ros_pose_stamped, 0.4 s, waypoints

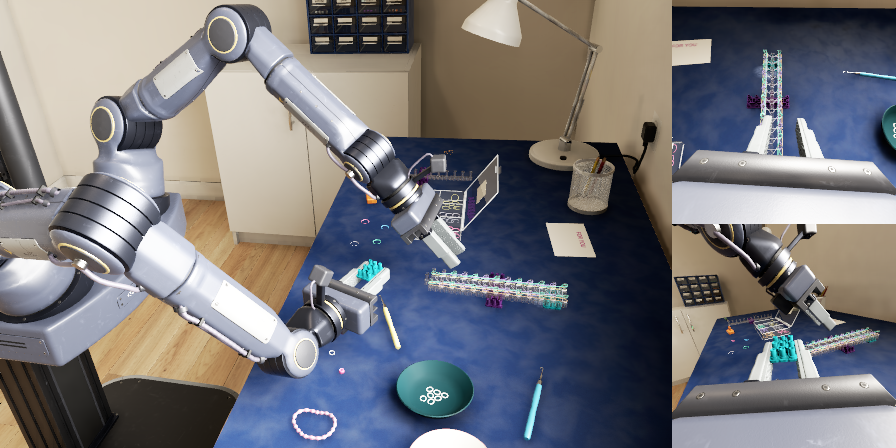R 604 -15 93, 39 92 0, 92 -39 0, 27. L 730 64 91, 66 -10 -74, -15 -99 0, 32. Camera 762 -805 662, -23 83 -50, 97 23 -6
right_pose: {position: {x: 0.6036, y: -0.0148, z: 0.0929}, orientation: {x: -0.590, y: -0.390, z: -0.589, w: 0.390}}
right_gripper: {position: 0.0271}
left_pose: {position: {x: 0.7296, y: 0.0637, z: 0.0909}, orientation: {x: 0.931, y: -0.070, z: 0.357, w: 0.026}}
left_gripper: {position: 0.0320}

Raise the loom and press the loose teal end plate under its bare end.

right_pose: {position: {x: 0.6035, y: -0.0146, z: 0.0929}, orientation: {x: -0.590, y: -0.390, z: -0.590, w: 0.390}}
right_gripper: {position: 0.0005}
left_pose: {position: {x: 0.7439, y: 0.0816, z: 0.0525}, orientation: {x: 0.933, y: -0.036, z: 0.358, w: 0.013}}
left_gripper: {position: 0.0600}
